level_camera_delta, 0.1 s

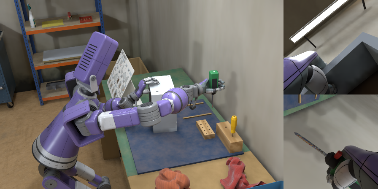R 375 832 1503, 100 4 -8, 8 7 99, 0, tips 16 46 119, 21 59 121, 5 48 123, -12 57 120. L 35 892 1694, 97 0 25, -1 100 1, 9, tips 15 -32 124, 20 -56 125, 3 -56 125, -13 -56 122. Base. Camera 1999, -3 49 87, 100 6 0

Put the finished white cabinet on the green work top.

R541531486500508500500t502535477i499494499m500488494r500500500 L500500500499500500491t506451470i499528484m502514492r502512494
